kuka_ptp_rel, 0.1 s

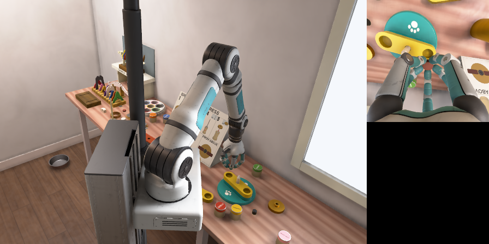R joints -56 43 108 0 29 -32, 341 415 125, 0 0 -100, 4 100 0, 21, tips 0 -19 147, 17 -6 147, 11 15 146, -11 15 147, -18 -6 146. Torso joints 860. Base. Camera 93 -645 1004, 1 85 -52, 100 1 4

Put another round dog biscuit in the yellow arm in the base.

PTP_REL {A1 0.06, A2 1.72, A3 -0.70, A4 0.02, A5 -1.03, A6 -0.08}
GRIP(17.3)
